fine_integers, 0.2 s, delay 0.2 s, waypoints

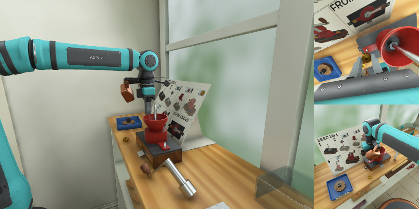R 547 38 138, 0 1 -100, -17 -99 -1, 26. Camera 328 -615 334, 36 91 -22, 93 -38 -3
54693,3822,13773,-31230,2663,29,2648

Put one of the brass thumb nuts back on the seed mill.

54617,3632,13373,-31230,2836,39,1470
